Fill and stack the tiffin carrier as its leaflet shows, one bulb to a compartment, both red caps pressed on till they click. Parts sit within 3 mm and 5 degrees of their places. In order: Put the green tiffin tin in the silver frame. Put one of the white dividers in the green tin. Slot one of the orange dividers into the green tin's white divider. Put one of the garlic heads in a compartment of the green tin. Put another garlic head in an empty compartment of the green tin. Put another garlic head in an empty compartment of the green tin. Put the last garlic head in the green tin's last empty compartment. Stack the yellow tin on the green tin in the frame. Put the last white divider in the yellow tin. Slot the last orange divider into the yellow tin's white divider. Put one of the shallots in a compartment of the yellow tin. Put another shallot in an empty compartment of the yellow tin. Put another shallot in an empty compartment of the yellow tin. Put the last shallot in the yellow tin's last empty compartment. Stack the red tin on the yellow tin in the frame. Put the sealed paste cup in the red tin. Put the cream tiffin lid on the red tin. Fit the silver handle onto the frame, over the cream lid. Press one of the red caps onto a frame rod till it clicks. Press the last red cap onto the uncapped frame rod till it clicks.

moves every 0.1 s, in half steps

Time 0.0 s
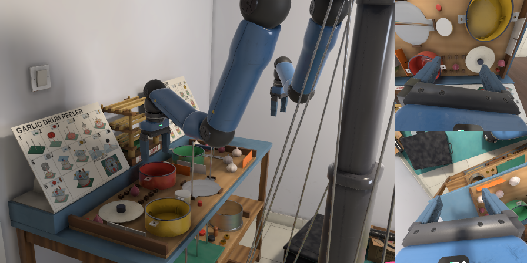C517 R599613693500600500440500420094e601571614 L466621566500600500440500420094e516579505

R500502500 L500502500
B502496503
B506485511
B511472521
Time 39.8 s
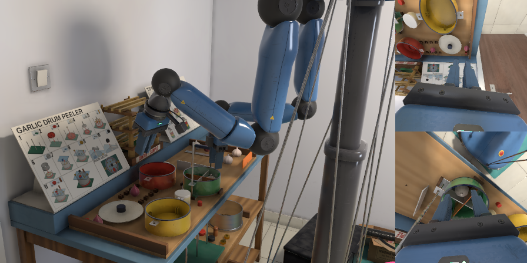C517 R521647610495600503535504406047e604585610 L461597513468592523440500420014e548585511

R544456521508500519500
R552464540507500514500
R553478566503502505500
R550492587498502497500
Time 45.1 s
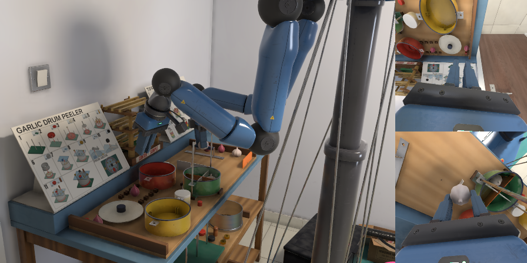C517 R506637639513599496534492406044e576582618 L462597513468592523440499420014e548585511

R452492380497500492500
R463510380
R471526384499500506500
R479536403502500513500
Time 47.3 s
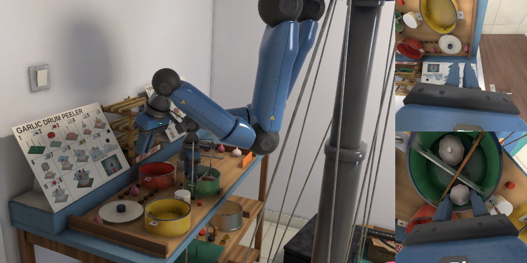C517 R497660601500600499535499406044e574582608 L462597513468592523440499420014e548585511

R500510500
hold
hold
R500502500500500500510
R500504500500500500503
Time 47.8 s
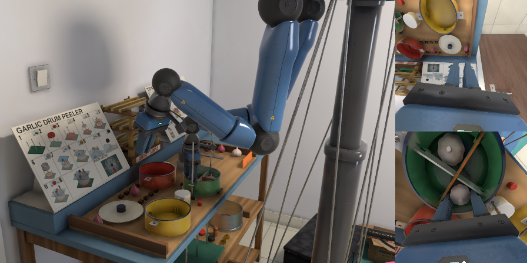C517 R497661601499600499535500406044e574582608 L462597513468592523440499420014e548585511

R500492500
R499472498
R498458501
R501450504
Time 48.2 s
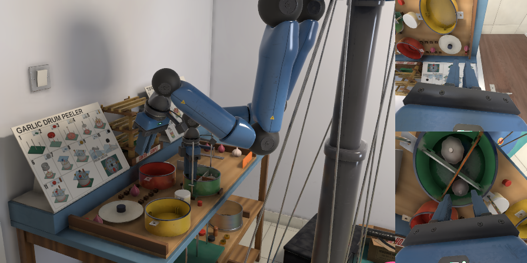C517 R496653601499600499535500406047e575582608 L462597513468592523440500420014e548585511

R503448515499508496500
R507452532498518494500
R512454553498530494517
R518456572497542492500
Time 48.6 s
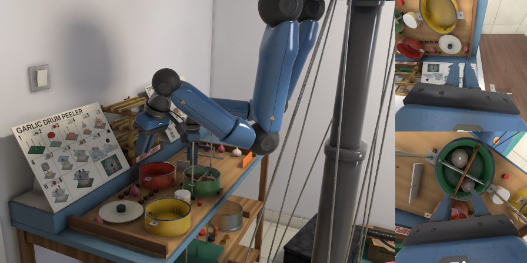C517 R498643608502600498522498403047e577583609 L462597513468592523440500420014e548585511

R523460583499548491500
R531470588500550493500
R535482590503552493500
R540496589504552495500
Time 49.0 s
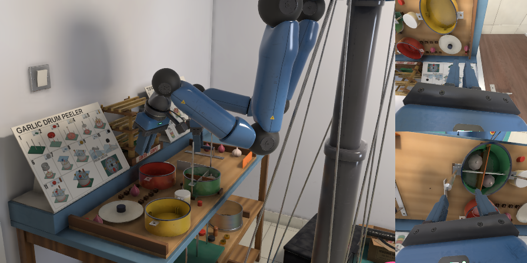C517 R505636630506600496479497402064e579583614 L462597513468592523440500420014e548585511

R542506590505552497500
R544514589506554498500
R545518586504552499500
R549524585504552499500
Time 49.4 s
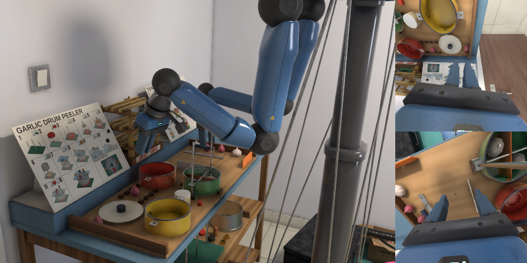C517 R516638649506600496442500418064e583584616 L462597513468592523440500420014e548585511

R549526585506552501500
R550528582506552501500
R552530579506554501500
R553532577506554501500
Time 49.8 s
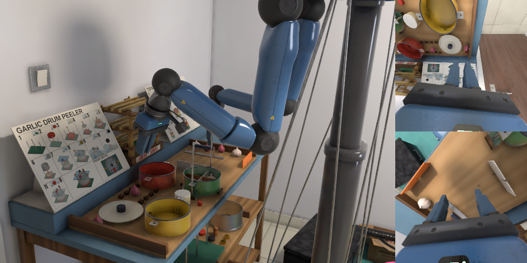C517 R527644667503600497414501449064e587584618 L462597513468592523440500420014e548585511

R555532576506554501500
R555532573504554499500
R558530570503550501500
R558528567504548502500
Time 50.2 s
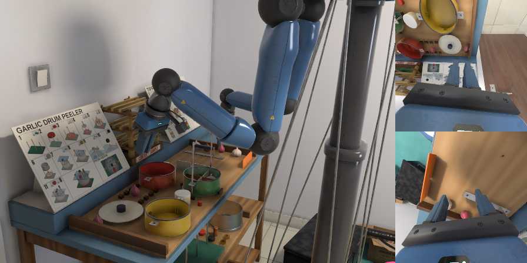C517 R540650683501600498401501486064e588584622 L462597513468592523440500420014e548585511

R555526562504542502500
R548522552503534501500
R540516540503528501500
R530514530503520501500
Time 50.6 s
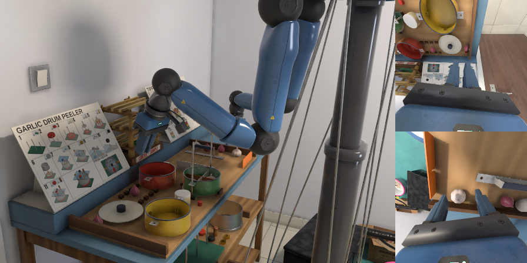C517 R550654694500600499401500512064e589584625 L462597513468592523440500420014e548585511

R519510521502512499500
R512506514502508499500
R506504508
R502504503500502500500
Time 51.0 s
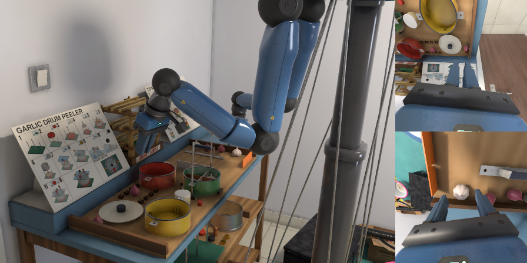C517 R552655696500600500401500517064e589583627 L462597513468592523440499420014e548585511

hold
hold
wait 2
R502518499
R503536501
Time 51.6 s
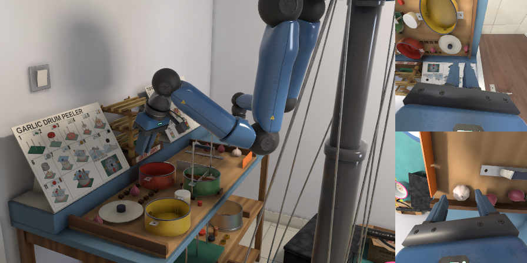C517 R552657696500600500402500517064e589583627 L462597513468592523440499420014e548585511

R503544501500498500500
R502544499
R500534500
R500522500
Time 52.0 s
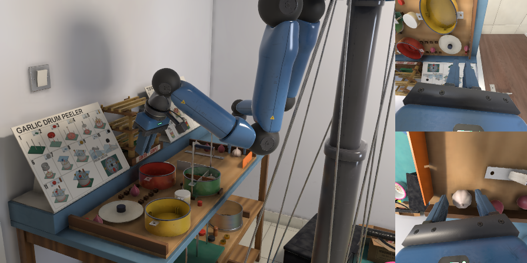C517 R553665696500600499401500516064e588583629 L462597513468592523440499420014e548585511

R500512500
hold
hold
R500502500501500502460
R500502500500500500460
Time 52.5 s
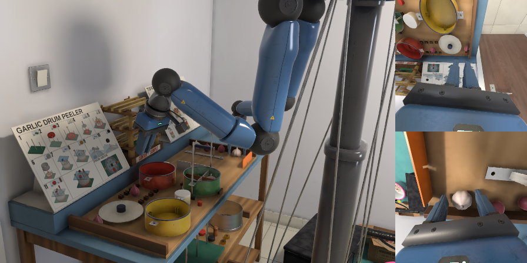C517 R553666696500600500401500516064e588583629 L462597513468592523440499420014e548585511

R500502500500500500460
R498502501500500500460
R500504500500500500460
R500504500500500500490
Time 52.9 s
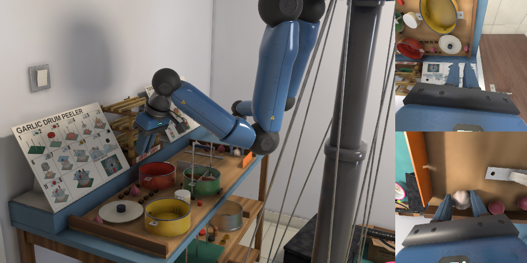C517 R553666696500600500401500516044e588583629 L462597513468592523440499420014e548585511

R500504500500500500490
R500504500500500500490
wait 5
R500486500
R499470496
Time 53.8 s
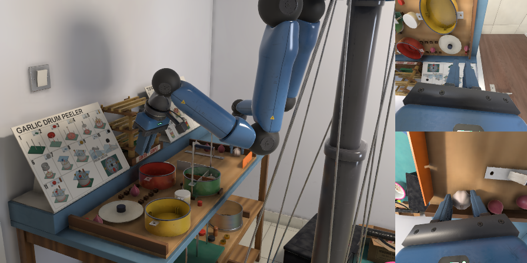C517 R553664696500600500401500516044e588583629 L462597513468592523440499420014e548585511

R497466475500498500500
R496468449501496502500
R493464420501492502500
R490458398501490502500
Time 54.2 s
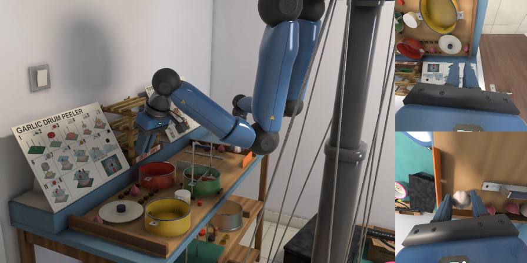C517 R552655682499600501401499512044e594585618 L462597513468592523440499420014e548585511

R487456385502488503500
R483456380501488504500
R480460380501486504500
R479464381502486506500
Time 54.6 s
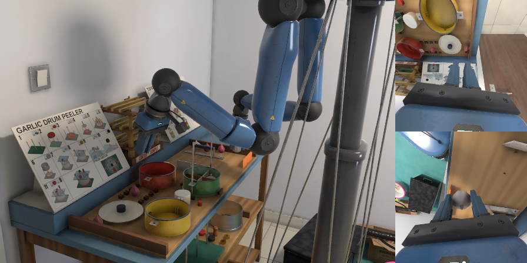C517 R548646660497600503400496504044e607585601 L462597513468592523440499420014e548585511

R472468381502486506500
R466474380502484506500
R457480381503482508500
R448486383503480508500
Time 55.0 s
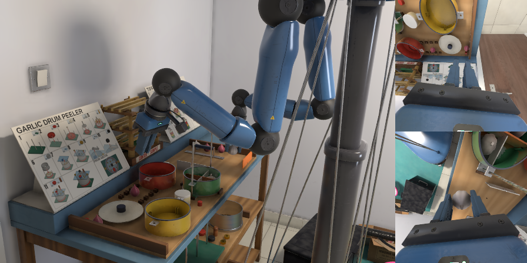C517 R540639630491599506401492490044e620583601 L462597513468592523440499420014e548585511

R439496387502478506500
R432504391502478503500
R428512399499480498500
R428518406495480493500
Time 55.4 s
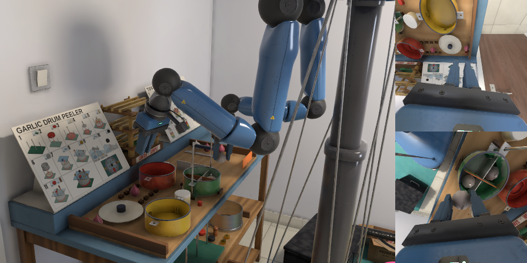C517 R525640608490599506404491474044e613584610 L462597513468592523440499420014e548585511

R435524423494482487500
R446528440493486486500
R460526460492492488500
R472524473494494492500
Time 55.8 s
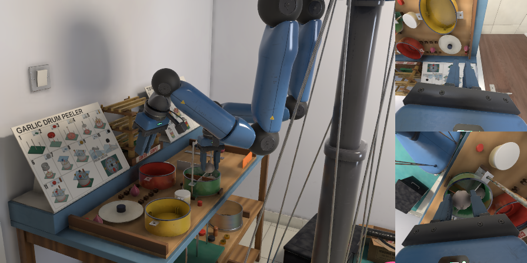C517 R515645596498600501406499466044e595585609 L461597513468592523440500420014e548585511

R483520485
R490512492
R495506496
hold
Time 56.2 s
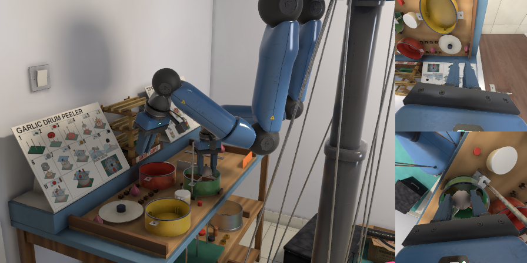C517 R512648594500600500406500465044e591585608 L462597513468592523440499420014e548585511

hold
hold
R500502500499500498500
hold
hold
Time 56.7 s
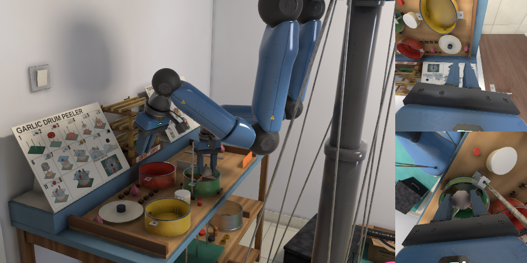C517 R512648594500600500406500465044e591585608 L462597513468592523440500420014e548585511

R502506499
R502512499501498502500
R503526501
R500540500
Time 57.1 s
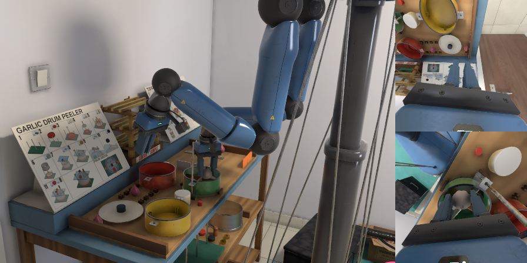C517 R513651594500600500407500464044e591585608 L462597513468592523440499420014e548585511

R500546500
R500544500
R500536500
R500524500
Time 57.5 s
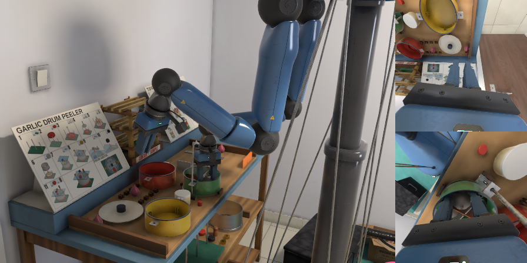C517 R513660594500600500407500464044e590585608 L462597513468592523440499420014e548585511

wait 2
R500502500
hold
R500502500500500500510
R500502500500500500504
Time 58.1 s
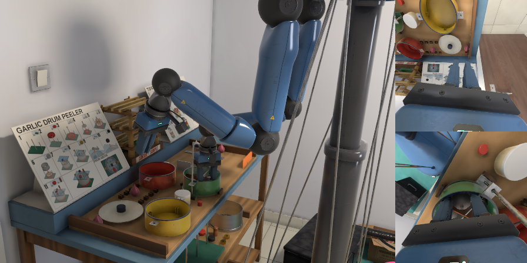C517 R513660594500600500407500464044e589585608 L462597513468592523440499420014e548585511

R500500500
R500482500
R500462500
R504454502
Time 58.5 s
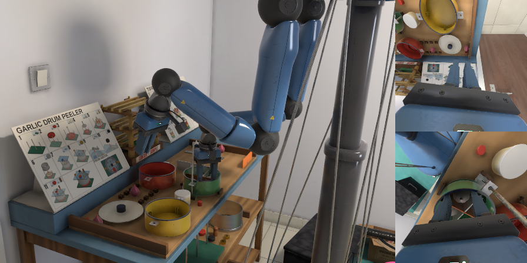C517 R512657594500600500407500464048e590585608 L462597513468592523440500420014e548585511

R509452506
R523452523
R540454540501502502515
R556448561502506503500
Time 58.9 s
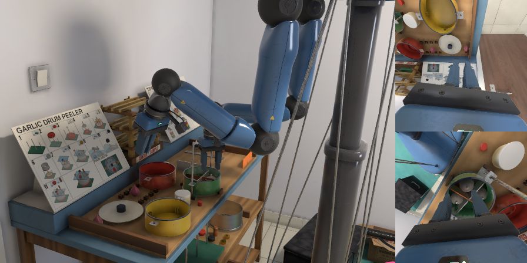C517 R518645599499600500407499465048e598586609 L461597513468592523440500420014e548585511

R568440577502510503500
R569438586501512502500
R562442593501516502500
R545450600501524502500
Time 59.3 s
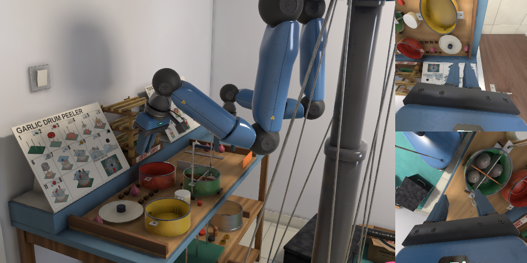C517 R532630617496600501404496474063e613584608 L462597513468592523440499420014e548585511

R525460607502530499500
R501474614501532497500
R481482620499534496500
R466488623499532496500
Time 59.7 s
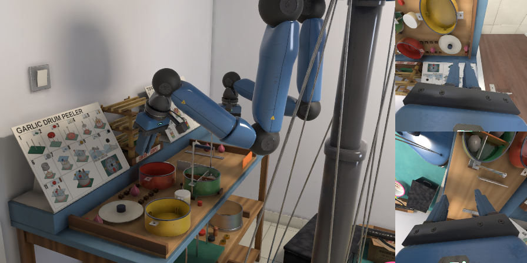C517 R533623642497600500400497497063e604585607 L462597513468592523440500420014e548585511

R459492623501530497500
R457492624501526497500
R456492623501522497500
R454492624502520499500
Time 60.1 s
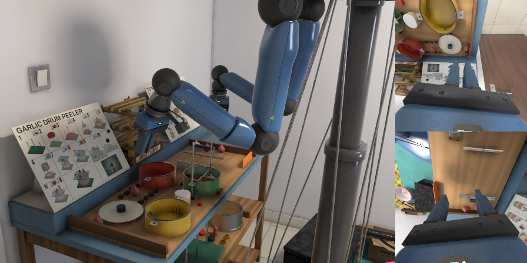C517 R524621669499600499401499517063e585584620 L462597513468592523440499420014e548585511

R453490622502518499500
R453490622500518500500
R451490623500516500500
R454490619502516499500
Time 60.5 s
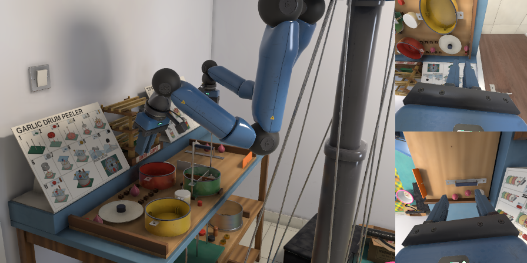C517 R515619692500600499404500529063e569575640 L462597513468592523440500420014e548585511

R457490614503514501500
R462490599503512501500
R467490583503510501500
R475492563501508502500
